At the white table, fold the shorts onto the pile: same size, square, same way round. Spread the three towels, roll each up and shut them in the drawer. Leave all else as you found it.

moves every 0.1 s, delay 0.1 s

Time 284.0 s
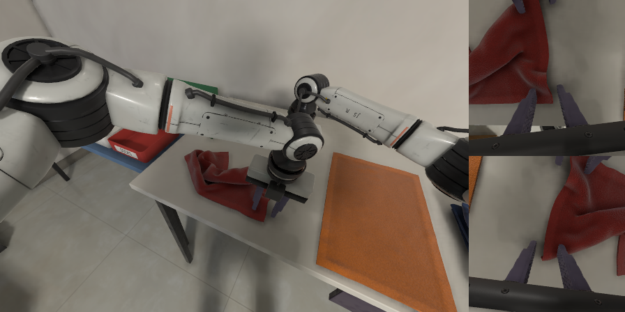C543 R536616352486599496404488525042e591554295 L520615315491599510592512463041e457523293 E497543

R500507501 L500507498499500501500
hold
hold
hold
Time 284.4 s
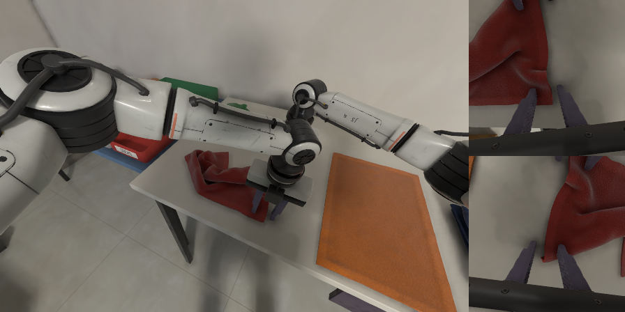C543 R536618353487599498404488525042e591555295 L520618315491599509592512463041e458525293 E497543

hold
R501502500
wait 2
L500502500
R500502500500500500493 L500502500500500500494
R499502500500500501500 L498502500
R497502501500500502486 L497502501501500501487
R496502501500500502500 L496502502501500503500
R497501501500500502493 L495501503501500504492
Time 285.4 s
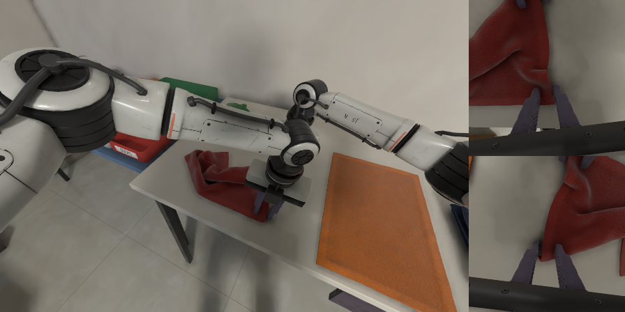C543 R535618353485599499404486525028e591555295 L520618315491599510592512463028e458525293 E497543

R496501501500500503500 L493501503501500504500
R496502501501500504492 L494501503502500504493
R496502501501500504500 L495501503502500504500
R497501501501500504495 L495501502502500505495
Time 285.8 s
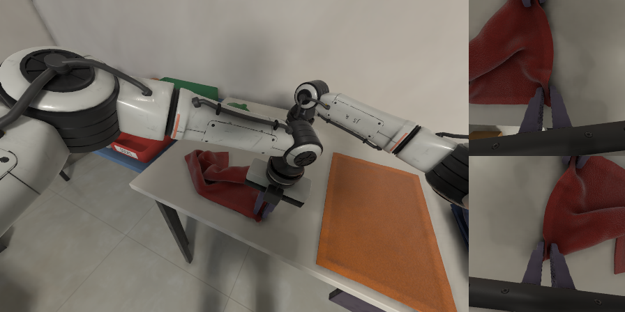C543 R534617354481598500405481525013e593556294 L518618315485598511591518464014e460525293 E497543

R496501501501500505500 L495501503502500505500
R496502501501500505500 L496501502502500505495
R497501500 L496501502
R498501500500500501500 L498501501501501502500
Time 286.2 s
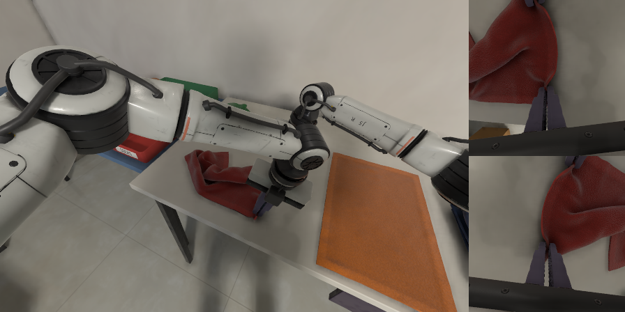C543 R532617354475597502406475525007e594557293 L516618316480597514590524464004e462525292 E497543

R499502500500500501495 L498502501
L499502500500500500500
hold
hold
